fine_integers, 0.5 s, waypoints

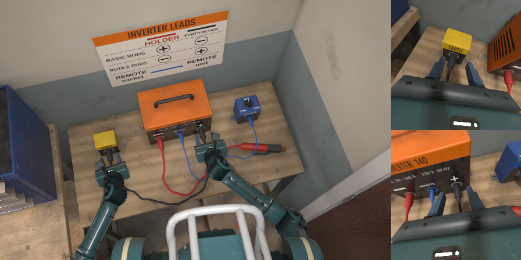R 554 13 109, 79 20 -57, 25 -97 1, 50. L 465 368 114, 78 26 -57, 33 -95 1, 50. Base. Camera 31 51 1464, 38 0 -93, 0 -100 0
55379,1289,10864,-26704,-3467,-13895,5037,46527,36783,11378,-26243,-4472,-13761,4956,0,0,0

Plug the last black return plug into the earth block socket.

50417,-25,17230,-26718,-3464,-13896,5037,42721,31524,17142,-24487,-7707,-12869,4956,-17,-6,0
